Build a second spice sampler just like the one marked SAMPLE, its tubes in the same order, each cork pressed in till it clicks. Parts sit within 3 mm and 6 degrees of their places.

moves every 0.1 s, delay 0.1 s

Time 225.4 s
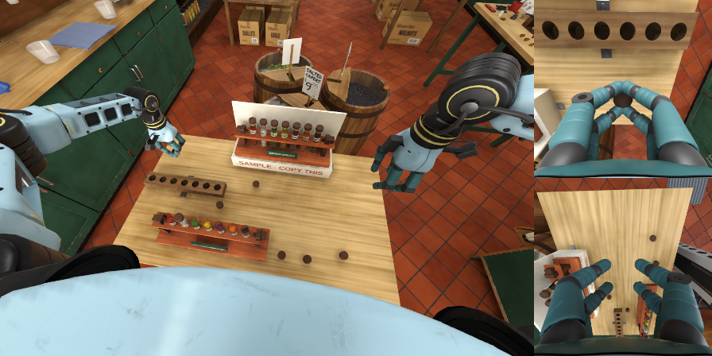C560 R566595306500600500482500402030t519477631i519523631m481523631r481477631e618535254 L411643365500600501401500516000t519504630i519494631m481495630r481505630e391559299 E509559

B463458500
B469464500
B476473500
B485483500
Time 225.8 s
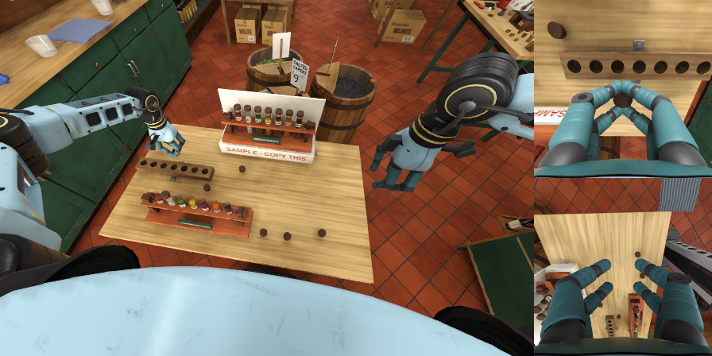C560 R566595306500600500483500402030t519477631i519523631m481523631r481477631e619535253 L411643365500600501401500516000t519504630i519494631m481495630r481505630e393559297 E509559

B493491500
B498488500
B497475500
B495463500
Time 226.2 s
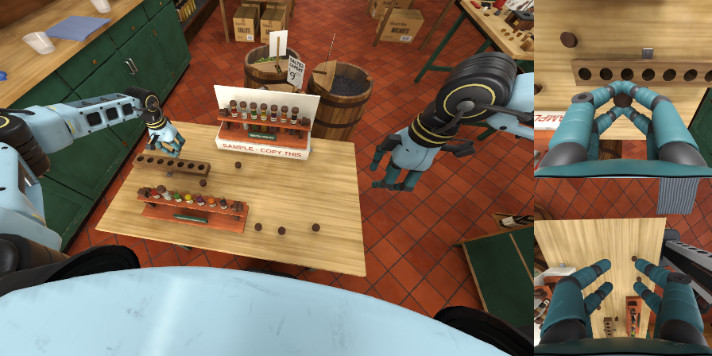C560 R567595306501600500483500402030t519477631i519523631m481523631r481477631e621535252 L412645365501600500401501516000t519504630i519494631m481495630r481505630e395559296 E509559

B494460500
B495468500
B497483500
hold
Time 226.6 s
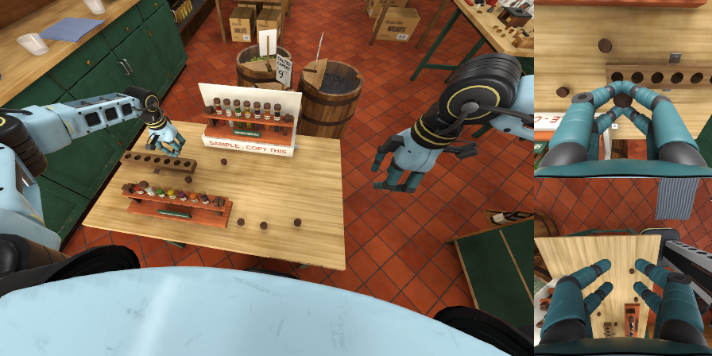C559 R565595306499600501482500402030t519477631i519523631m481523631r481477631e616535253 L410642365499600501401499516000t519504630i519494631m481495630r481505630e389559297 E509559

hold
hold
hold
hold
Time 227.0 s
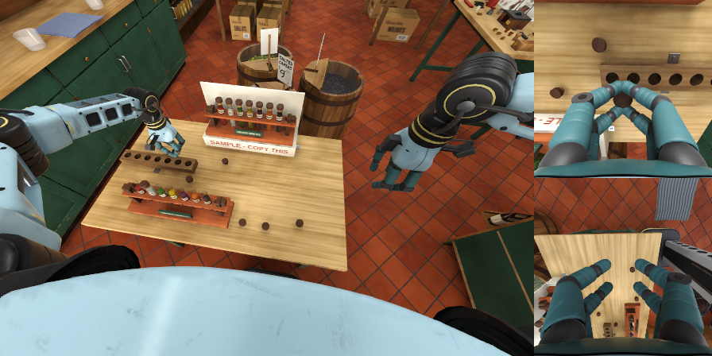C560 R567595306501600500482500402030t519477631i519523631m481523631r481477631e623535251 L412645364501600500401501516000t519504630i519494631m481495630r481505630e396559295 E509559

hold
hold
hold
hold
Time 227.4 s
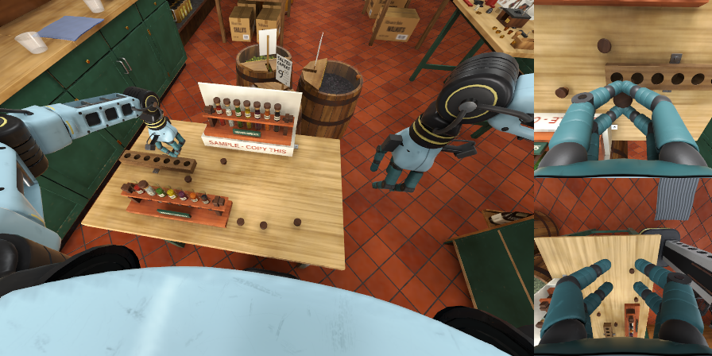C560 R566595306500600500482500402030t519477631i519523631m481523631r481477631e620535252 L411644365500600501401500516000t519504630i519494631m481495630r481505630e393559296 E509559

hold
hold
hold
hold
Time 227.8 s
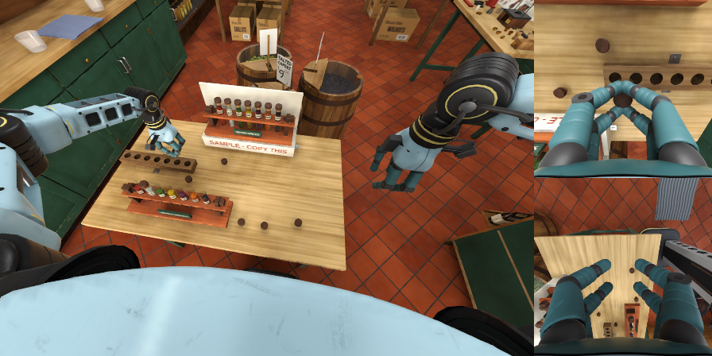C560 R566595306500600500482500402030t519477631i519523631m481523631r481477631e620535251 L411644365500600500401500516000t519504630i519494631m481495630r481505630e394559296 E509559

L494493490
L487487480
L478478467
L473473458
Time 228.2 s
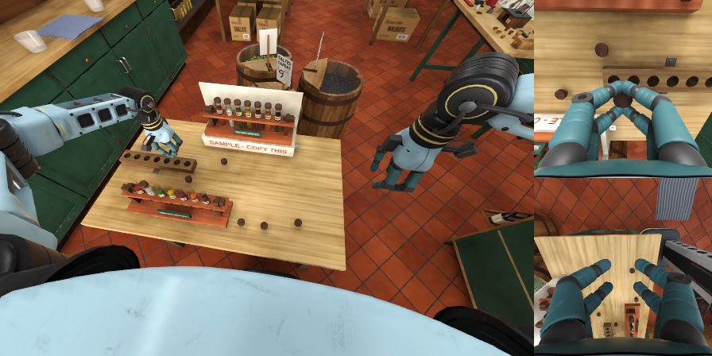C560 R566595306500600500483500402030t519477631i519523631m481523631r481477631e620535251 L409642361500600501401500516000t519504630i519494631m481495630r481505630e391558293 E509559

L469469453
L468468451
L467468451
L468471451
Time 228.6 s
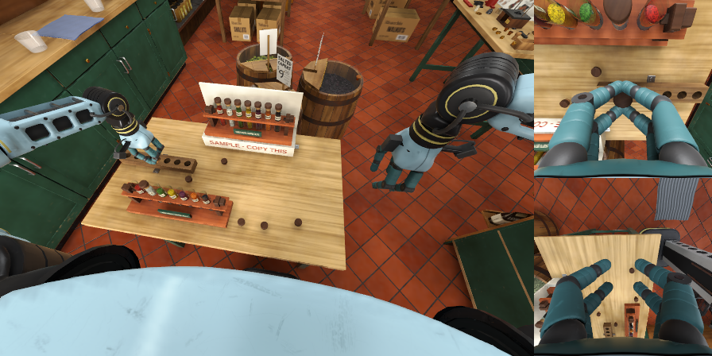C560 R566595306500600500482500402030t519477631i519523631m481523631r481477631e621535252 L400632347500600501401500516000t519504630i519494631m481495630r481505630e380554279 E509559

L472481457
L477493464
L485503477
L492508487
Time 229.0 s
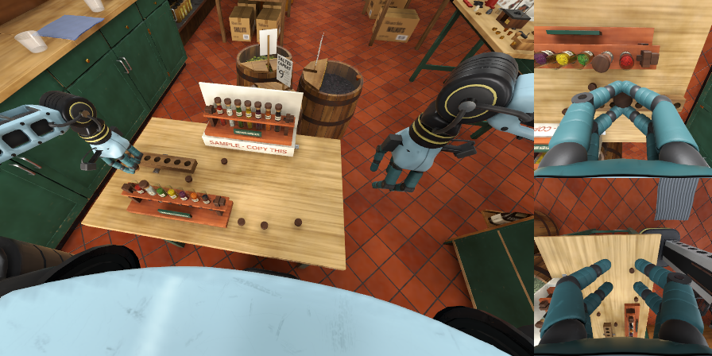C560 R566595306500600500482500402030t519477631i519523631m481523631r481477631e621535252 L391627335500600501401500516000t519504630i519494631m481495630r481505630e374552263 E509559

L497507495
L500505498499500500500
hold
hold
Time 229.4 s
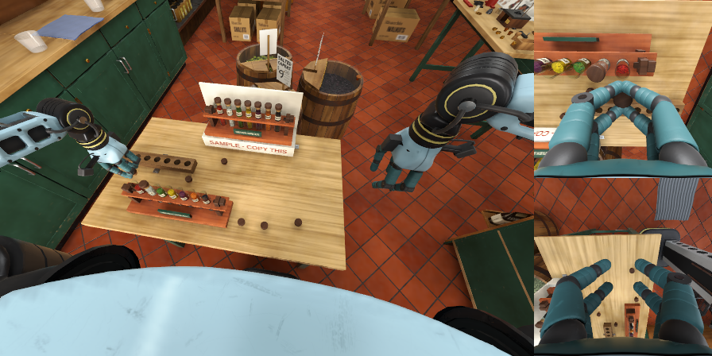C560 R566595306500600500483500402030t519477631i519523631m481523631r481477631e620535252 L389629333500600500401500516000t519504630i519494631m481495630r481505630e374552260 E509559

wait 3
L501499499
hold
hold
L500500492
L499501486
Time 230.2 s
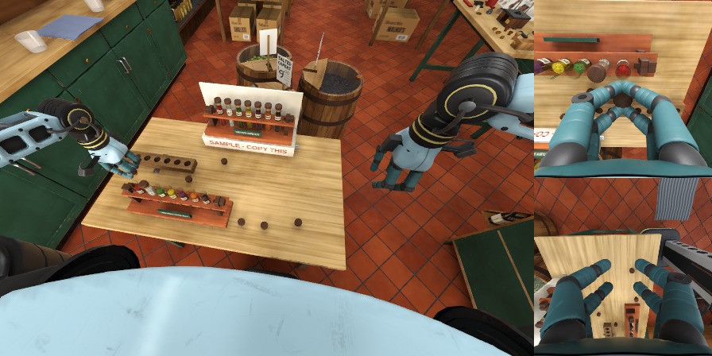C560 R566595306500600500482500402030t519477631i519523631m481523631r481477631e620535252 L390629333500600500401500516000t519504630i519494631m481495630r481505630e374552261 E509559

L498502481
L498503481
L498503485
L499503490
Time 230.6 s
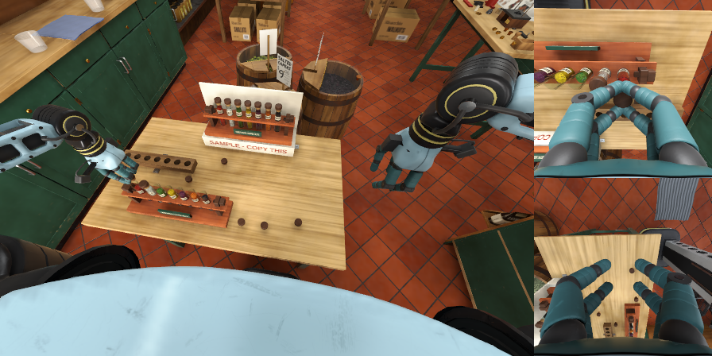C560 R566595306500600500482500402030t519477631i519523631m481523631r481477631e620535252 L389630328500600500401500516000t519504630i519494631m481495630r481505630e373552257 E509559

L500505495
L500507497
L500510498
L500512498
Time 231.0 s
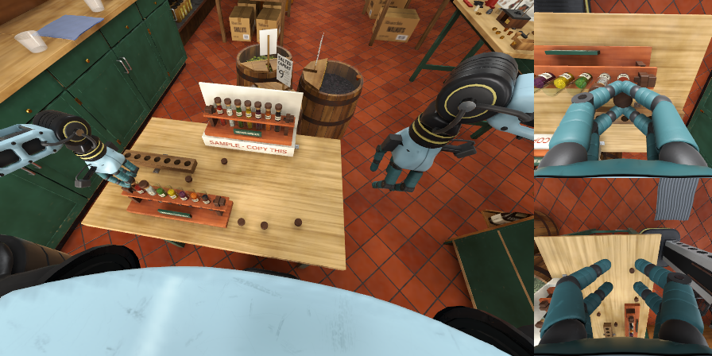C560 R566595306500600500482500402030t519477631i519523631m481523631r481477631e620535252 L389632326500600500401500516000t519504630i519494631m481495630r481505630e373552255 E509559

hold
L501505499
hold
L501500499
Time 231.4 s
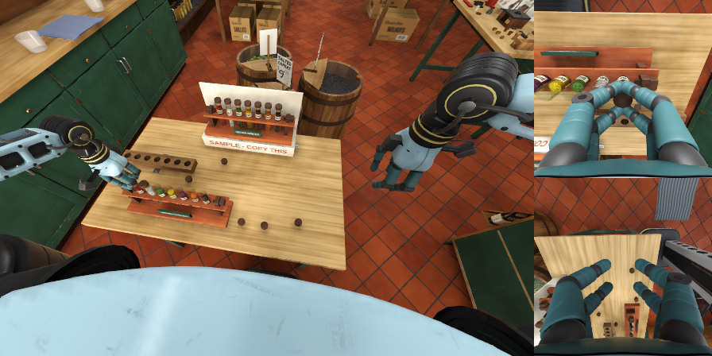C560 R566595306500600500482500402030t519477631i519523631m481523631r481477631e620535252 L389635326500600500401500516000t519504630i519494631m481495630r481505630e373552256 E509559

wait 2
Lt500482490i500527482m500525484r500475484
Lt500493495i500514491m500513492r500488492
Lt500505499i500498498m500497499r500503499
Lt499510501i500492500m500491501r500509501
hold
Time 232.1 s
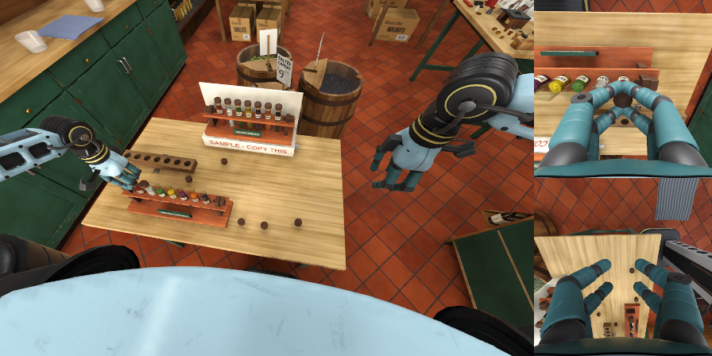C560 R566595306500600500482500402030t519477631i519523631m481523631r481477631e620535252 L389635326500600500401500516000t519505630i519494630m481494630r481506630e373552256 E509559

hold
hold
hold
hold
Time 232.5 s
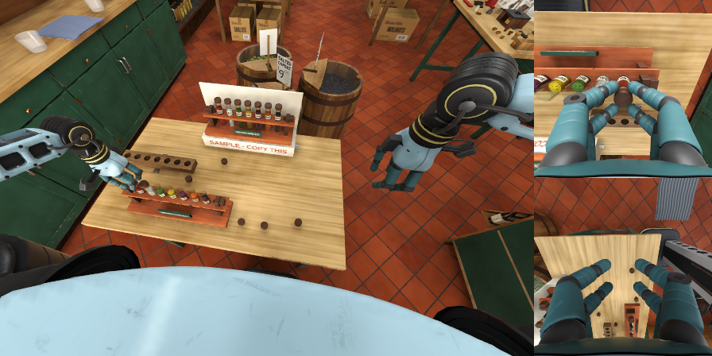C560 R566595306500600500482500402030t519477631i519523631m481523631r481477631e620535252 L389635326500600500401500516011t518514631i519486631m481486631r481514631e373552256 E509559

hold
L500491499t500494500i500505500m500505500r500495500
L501484501
L502483508i500505500m500506500r500495500
L504488515t500494500i500505500m500506500r500495500
L503496515i500505500m500506500r500495500
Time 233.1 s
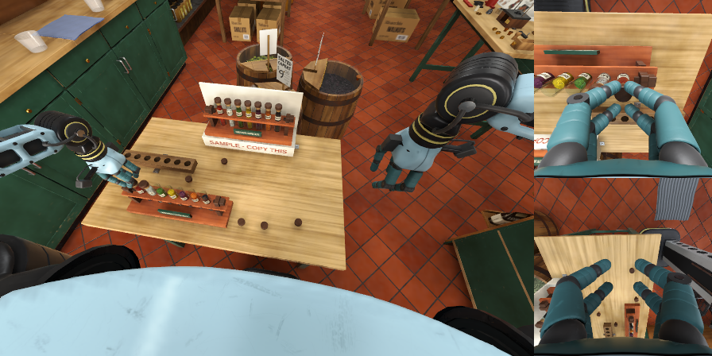C560 R566595306500600500482500402030t519477631i519523631m481523631r481477631e620535252 L389631327500600500401500516002t518509631i519490631m481490631r481510631e373551256 E509559

L502501510t500498499i500502499m500502499r500498499
L501506503t500493496i500511495m500511495r500490495
L501508499t500495498i500507497m500507497r500493497
L501507498r500494498
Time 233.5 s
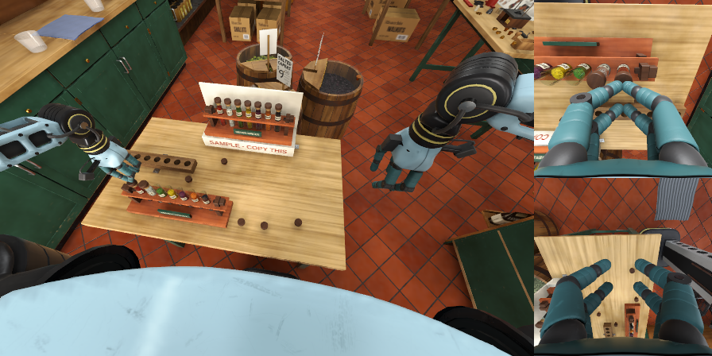C560 R566595306500600500482500402030t519477631i519523631m481523631r481477631e620535252 L389631330500600500401500516000t518506631i519493631m481494631r481507631e374552259 E509559

L500507499t500493498i500511496m500510496r500490496
Lt500486493i500522489m500522488r500479489
Lt501479488i500531480m500531479r500469480
Lr500470480
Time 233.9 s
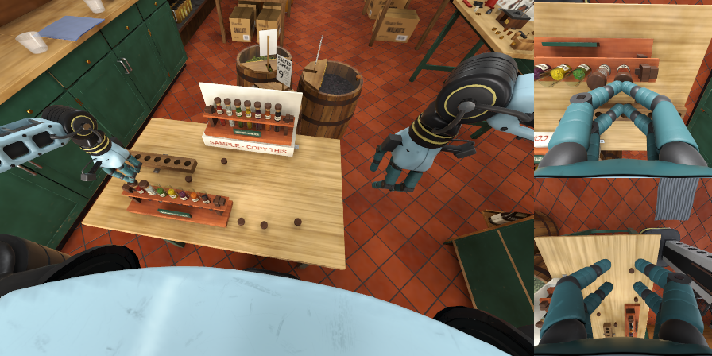C560 R566595306500600500482500402030t519477631i519523631m481523631r481477631e620535253 L389632331500600500401500516000t518504631i519493631m481495631r481506631e373552261 E509559

L499506499
Lt500480488
hold
L499502499t500483490i500526483m500526482r500474483
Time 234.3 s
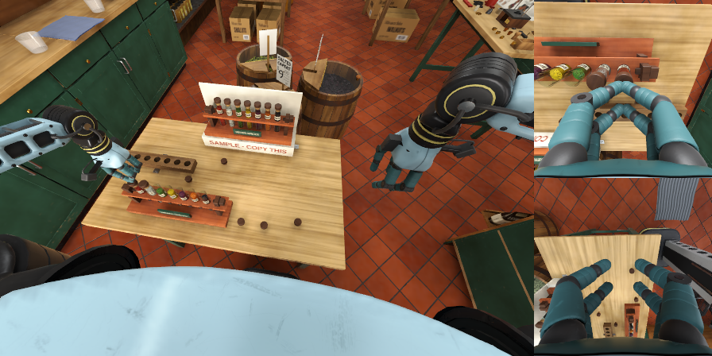C560 R566595306500600500482500402030t519477631i519523631m481523631r481477631e620535253 L389632331500600500401500516000t518504630i519494631m481496631r481505631e373552261 E509559

L499495499t500496496i500511493m500510492r500490493
L506489503t500512500i500492499m500491499r500508499
L519485510t500516501i500485501m500484501r500516501
L534489518t500514501m500485501
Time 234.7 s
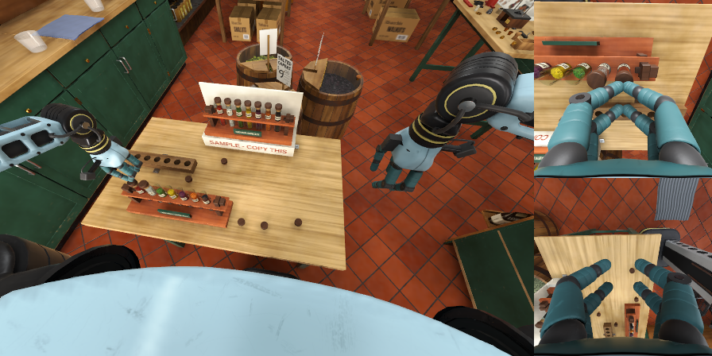C560 R566595306500600500482500402030t519477631i519523631m481523631r481477631e621535252 L390631331500600500401500516000t518509630i519493629m481492630r481508629e374552260 E509559

L546500526
L553510531t500503500
L556517533r500502500e520504553
L557520533
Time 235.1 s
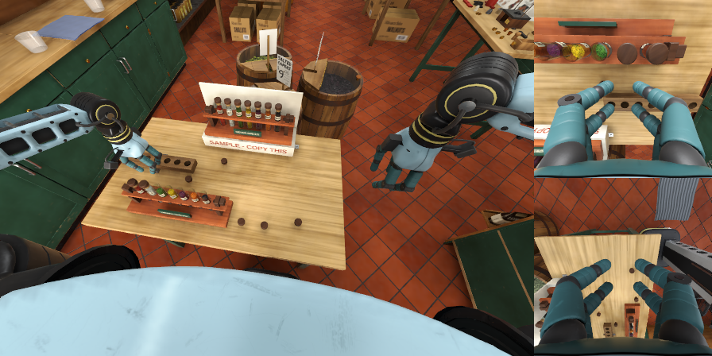C560 R566595306500600500482500402030t519477631i519523631m481523631r481477631e620535252 L406632341500600499401500516025t518520631i519480631m481479631r481521631e378554274 E509559

L557519533
L556520533
L557520533
L557521533
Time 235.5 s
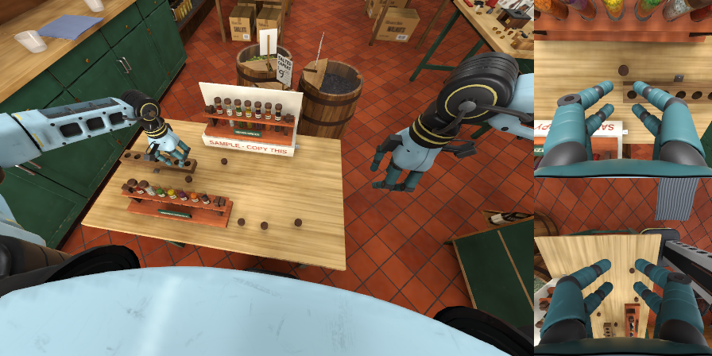C560 R566595306500600500482500402030t519477631i519523631m481523631r481477631e620535252 L422638350500600499401500516025t518521631i519480631m481479631r481521631e385555286 E509559

L558520533
L557522533
L556523533
L550526529
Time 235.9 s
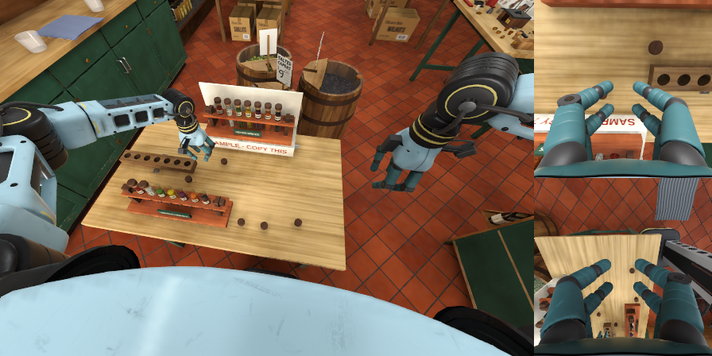C560 R566595306500600500482500402030t519477631i519523631m481523631r481477631e620535251 L440645361500600499401500516025t518521631i519480631m481479631r481521631e399559300 E509559

L540528523
L527526515
L514522507
L505514502
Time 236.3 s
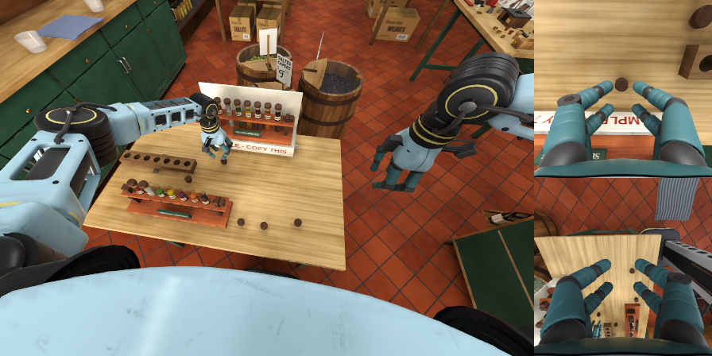C560 R566595306500600500482500402030t519477631i519523631m481523631r481477631e620535251 L452653368500600499401500516025t518521631i519479631m481479631r481521631e415566308 E509559

L500508500
hold
hold
hold
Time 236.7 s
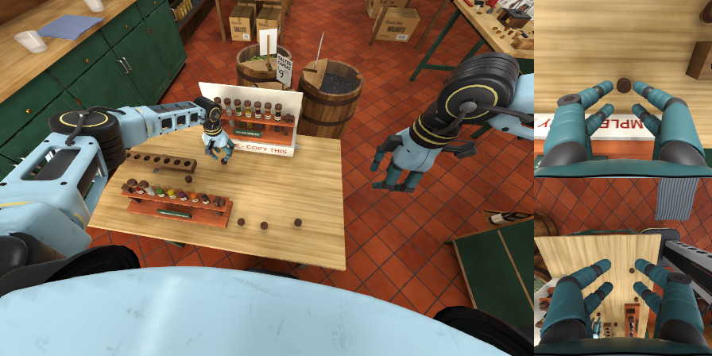C560 R566595306500600500482500402030t519477631i519523631m481523631r481477631e620535251 L453656369500600500401500516025t518521631i519479631m481479631r481521631e418568309 E509559

L500500499
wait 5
L499499498
hold
hold
L499500499
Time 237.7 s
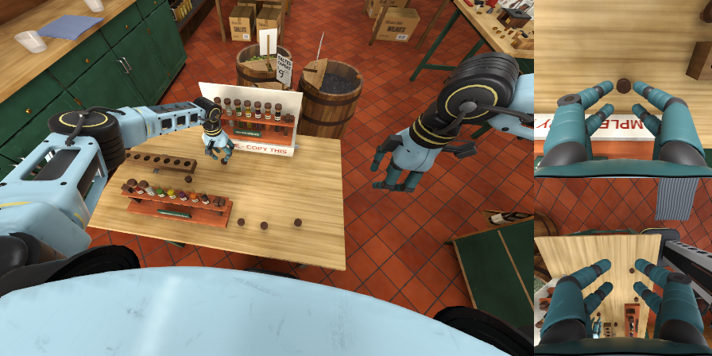C560 R566595306500600500482500402030t519477631i519523631m481523631r481477631e620535251 L453656369500600500401500516025t518521631i519479631m481479631r481521631e418568309 E509559

hold
hold
L499506499t500496500i500506500m500504500r500495500
L499513499
L499520499t500496500m500504500r500495500
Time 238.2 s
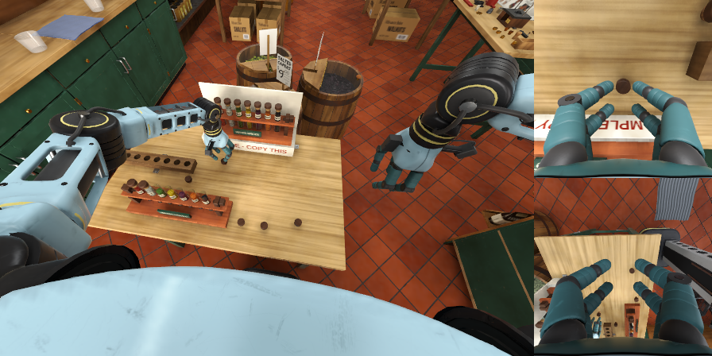C560 R566595306500600500482500402030t519477631i519523631m481523631r481477631e620535251 L453657369500600500401500516021t518519631i519481631m481480631r481520631e418568309 E509559

L499523500500501501500t500496500i500506500m500504500r500494500
L499521499t500496500i500506500m500504500r500495500
L499517499t500496500i500506500m500504500r500495500
L500511498t500496500i500506500m500504500r500494500
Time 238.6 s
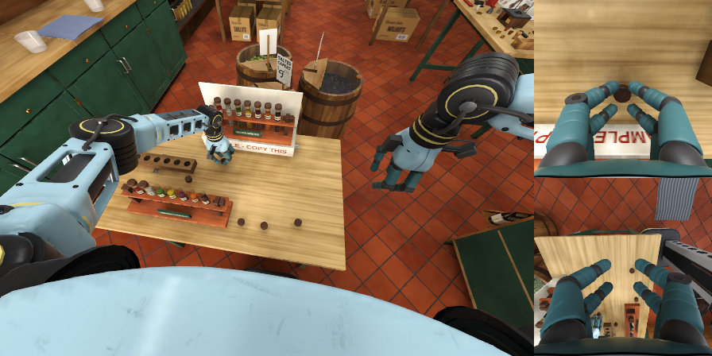C560 R566595306500600500482500402030t519477631i519523631m481523631r481477631e620535251 L452664369499600499401500517010t518514631i519488631m481485631r481513631e422572309 E509559

L499506499t500496500i500506500m500504500r500495500
L500503499t500496500i500505500m500504500r500494500
Lt500496500m500504500r500494500
Lt500496500m500504500
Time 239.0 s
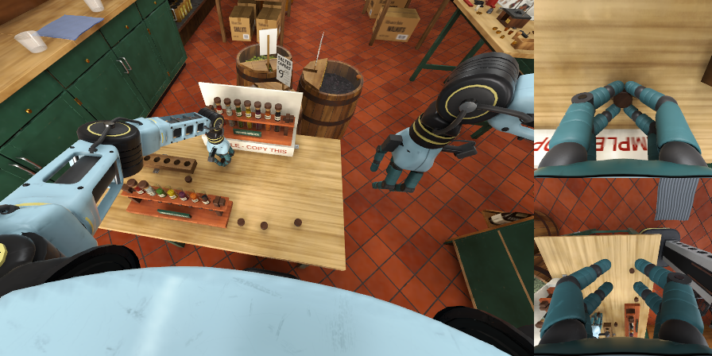C560 R566595306500600500482500402030t519477631i519523631m481523631r481477631e620535251 L452667369499600500401499517000t518509631i519494632m481489631r481508631e424574309 E509559

Lt500495500m500504500
Lt500497500i500502499m500501500r500498499
Lt500492496i500514493m500512494r500486493
Lt500484491i500525485m500524487r500475485
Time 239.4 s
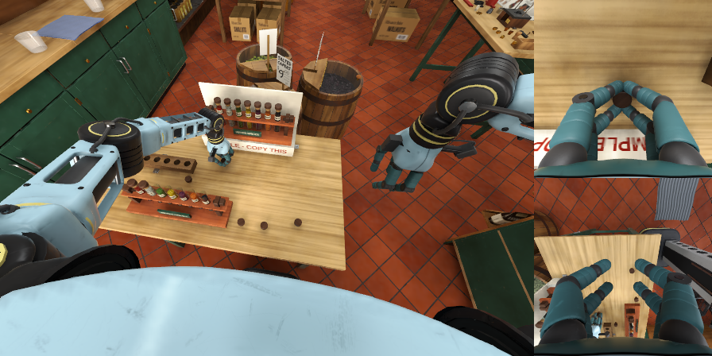C560 R566595306500600500482500402030t519477631i519523631m481523631r481477631e620535251 L452667369499600500401499517000t518507632i519494632m481491631r481506632e424574309 E509559

Lt500479487i500532478m500531480r500469478
Lr500470479
Lt500481489
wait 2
L499493499
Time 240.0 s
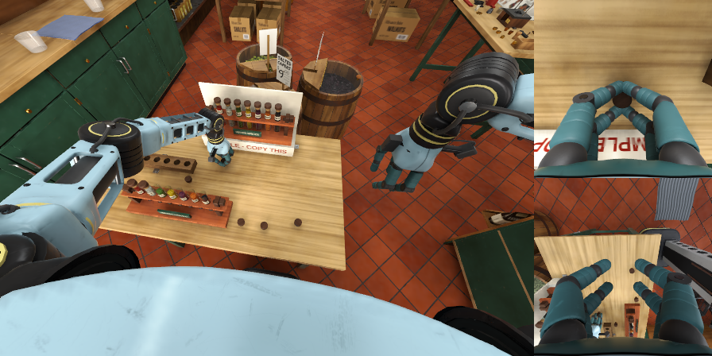C560 R566595306500600500482500402030t519477631i519523631m481523631r481477631e620535251 L452667369499600500401499517000t519505630i519495631m481493630r481503631e424574309 E509559

L498486497
L494474492
L488465485
L480459475e453469488
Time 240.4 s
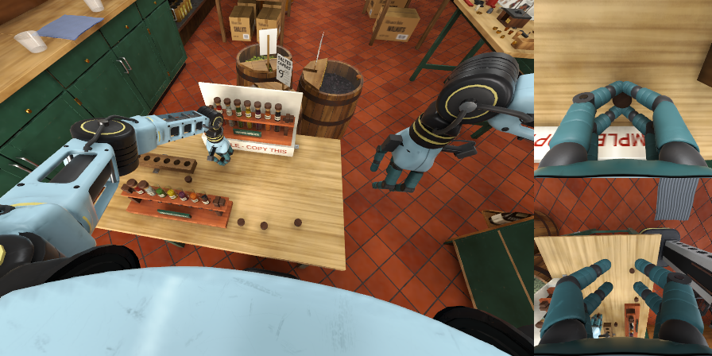C560 R566595306500600500482500402030t519477631i519523631m481523631r481477631e620535251 L451662368499600500401499517000t519505630i519495631m481493630r481503631e417570308 E509559

L473458466e447469481
L468459460e446470475
L466460457
L465461456
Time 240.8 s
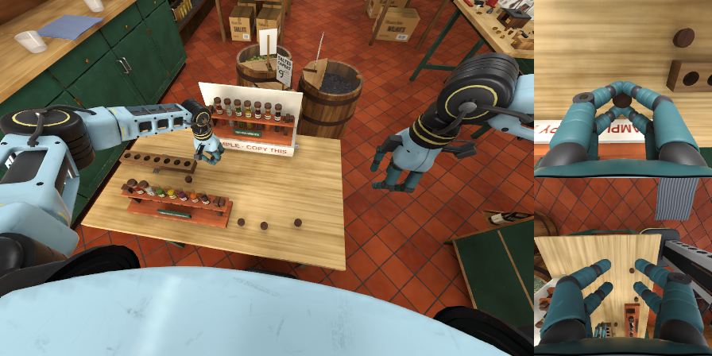C560 R566595306500600500482500402030t519477631i519523631m481523631r481477631e620535251 L445651360499600501401499517000t519505630i519495631m481493630r481503631e404562304 E509559

L465461455
L466461455
L466461455
L465462455
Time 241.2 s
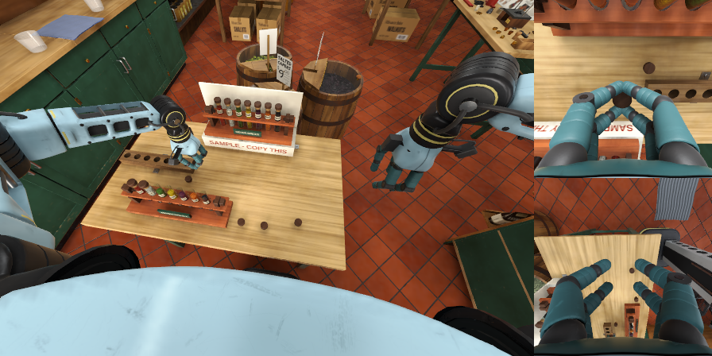C560 R566595306500600500482500402030t519477631i519523631m481523631r481477631e620535251 L434638347499600501401499517000t519505630i519495631m481493630r481503631e389555291 E509559

L465465456
L469477460
L475489467
L483500479
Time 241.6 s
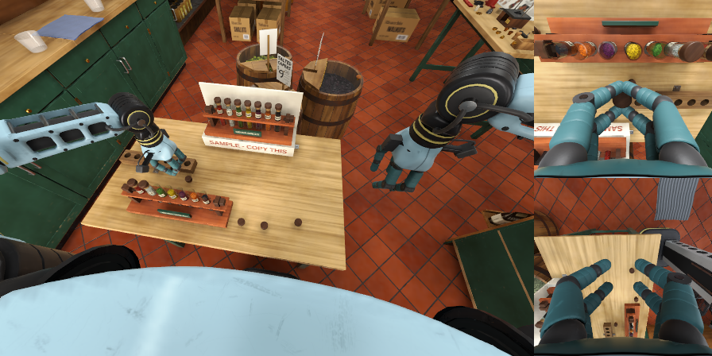C560 R566595306500600500482500402030t519477631i519523631m481523631r481477631e620535252 L423627333500600501401499517000t519505630i519495631m481493630r481503631e378552274 E509559

L491506489
L496507495
L499505498
hold
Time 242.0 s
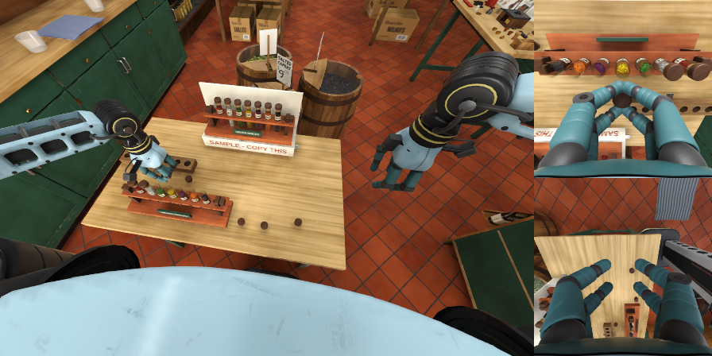C560 R566595306500600500482500402030t519477631i519523631m481523631r481477631e620535252 L419628328499600500401499517000t519505630i519495631m481493630r481503631e376552268 E509559

hold
hold
hold
hold
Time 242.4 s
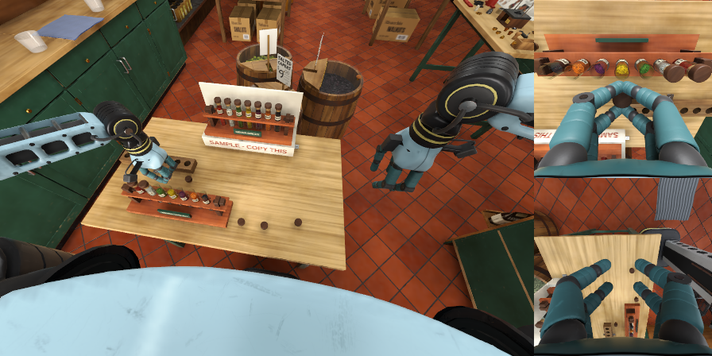C560 R566595306500600500482500402030t519477631i519523631m481523631r481477631e620535252 L419629328499600500401499517000t519505630i519495631m481493630r481503631e376553268 E509559

hold
hold
L501499499
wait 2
L500500493500500499500
L499501486
L498503481
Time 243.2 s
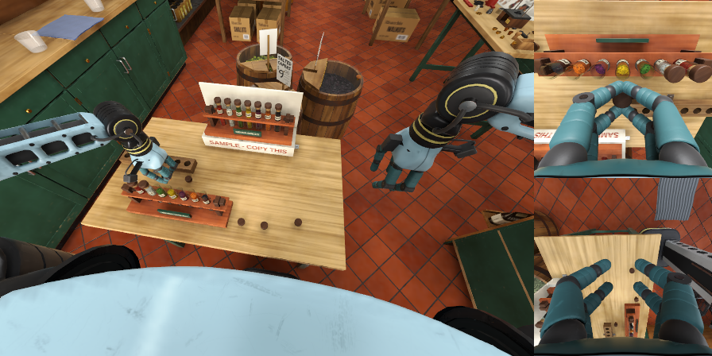C560 R566595306500600500482500402030t519477631i519523631m481523631r481477631e620535252 L419629327500600500401500517000t519505630i519495631m481493630r481503631e376553268 E509559

L497503480500500499500
L498504484
L499505490
L499507495
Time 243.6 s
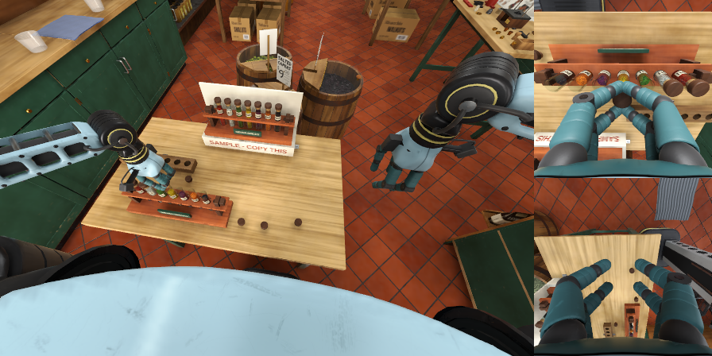C560 R566595306500600500482500402030t519477631i519523631m481523631r481477631e620535252 L418630322501600500401501517000t519505630i519495631m481493630r481503631e375552263 E509559

L500508498
L500511498
L500512498
L500510498
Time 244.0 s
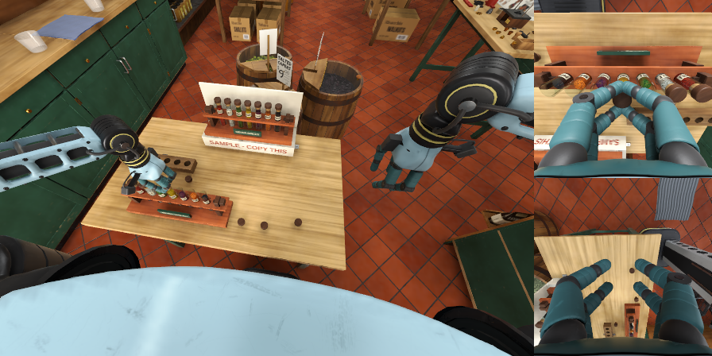C560 R566595306500600500482500402030t519477631i519523631m481523631r481477631e620535252 L418633321501600500401501517000t519505630i519495631m481494630r481503631e374553263 E509559

hold
hold
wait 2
Lt500484490i500528481m500526484r500474482
Lt500493496i500514491m500514493r500487492
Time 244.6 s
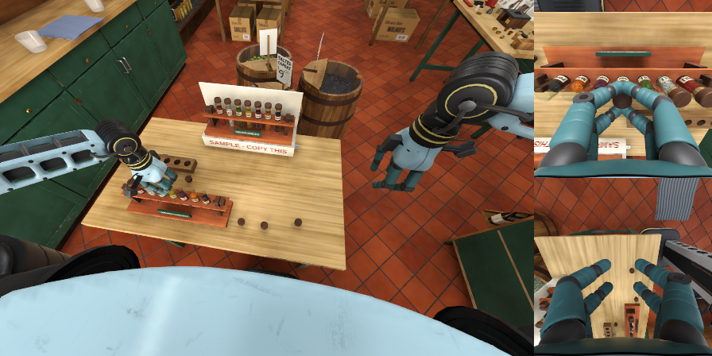C560 R566595306500600500482500402030t519477631i519523631m481523631r481477631e620535252 L418635321501600500401501517000t519505630i519495631m481493630r481503631e375553264 E509559

Lt500505500i500497498m500498499r500504499
Lt500509501i500491500m500493501r500510500
Lm500493501
Lt500505501i500492501m500494501r500508501
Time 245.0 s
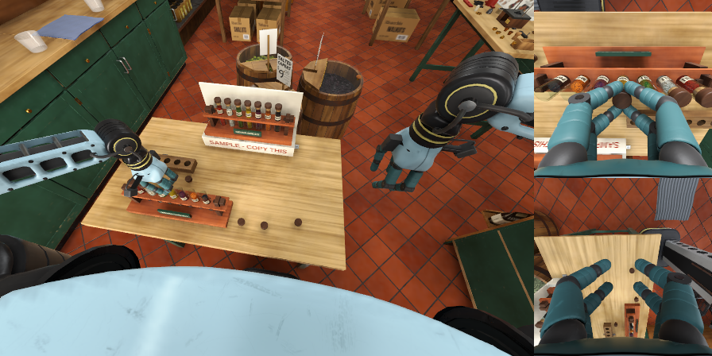C560 R566595306500600500482500402030t519477631i519523631m481523631r481477631e620535252 L418635321501600500401501517004t519511630i519491630m481490630r481509630e375553264 E509559

Lm500496501r500504501
Li500498500m500498500
hold
Li500501500
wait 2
L500491499t500495500i500505500m500505500r500494500
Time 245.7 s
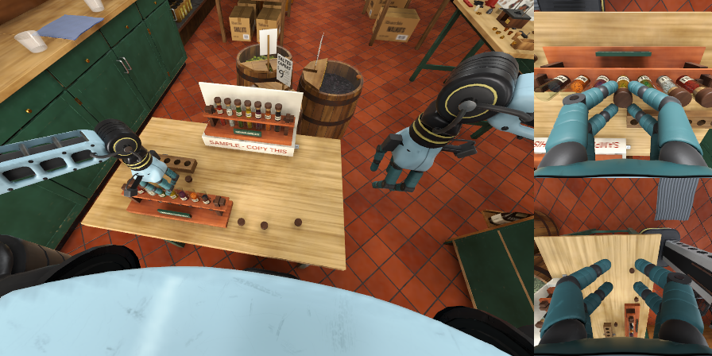C560 R566595306500600500482500402030t519477631i519523631m481523631r481477631e620535252 L418635321501600500401501517012t519514631i519486631m481486631r481514631e375553264 E509559

L501483500
L502482508t500495500i500505500r500494499
L504487515t500495500i500505500m500505500r500494499
L504496515t500495500i500505500m500505500r500495500
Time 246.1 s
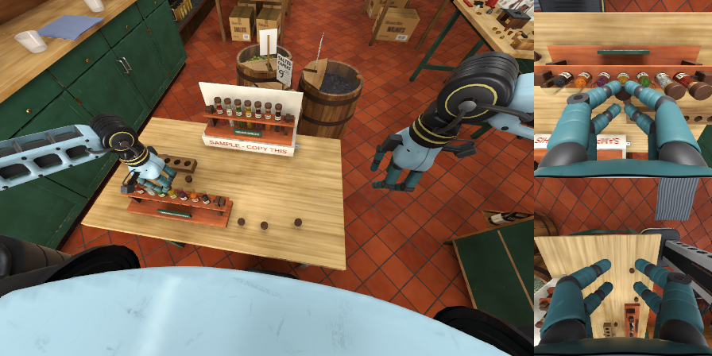C560 R566595306500600500482500402030t519477631i519523631m481523631r481477631e620535252 L418631323501600500401501517002t519509631i519491631m481490631r481509631e374553263 E509559

L503502510i500505500m500505500r500496500
L501506503t500498499i500504499m500503499r500497499
L500508499t500496498i500506497m500506497r500494497
L500508498t500495498i500507497
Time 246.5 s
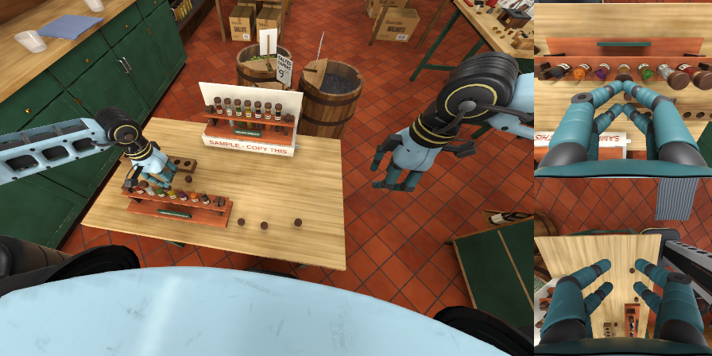C560 R566595306500600500482500402030t519477631i519523631m481523631r481477631e620535252 L419631326501600499401501517000t519506631i519493632m481493631r481506631e375553267 E509559

L500508499t500488495i500517492m500516492r500484492
Lt500482490i500527484m500526484r500474484
L499508500t500479488i500531480m500530480r500470480
Lt500480488
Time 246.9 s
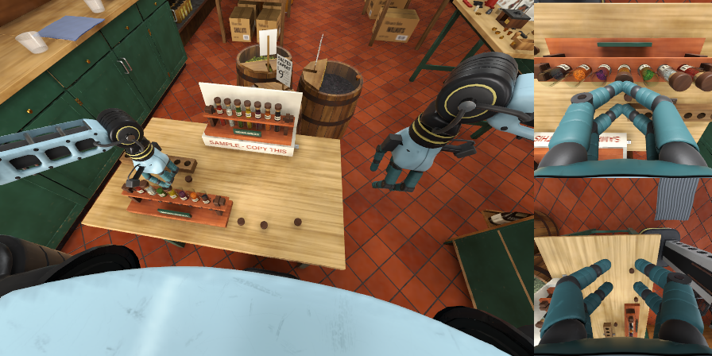C560 R566595306500600500482500402030t519477631i519523631m481523631r481477631e620535253 L419632327501600499401501517000t519505630i519494631m481494631r481504631e375553269 E509559

hold
hold
L498499499t500483490i500526483m500526483r500475483
L500491498t500496496i500511493m500511493r500490493
L509481496501502500500t500511500i500492499m500492499r500510499
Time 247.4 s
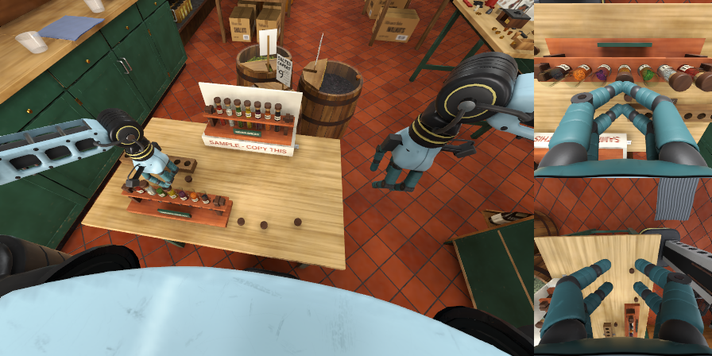C560 R566595306500600500482500402030t519477631i519523631m481523631r481477631e620535252 L419632326501600499401501517000t519505630i519495630m481494631r481504630e375553268 E509559

L522472491501505500500t500516501i500484501m500485501r500517501
L540476485501508500500
L554487480500510500500
L562500478500511500500e513500535
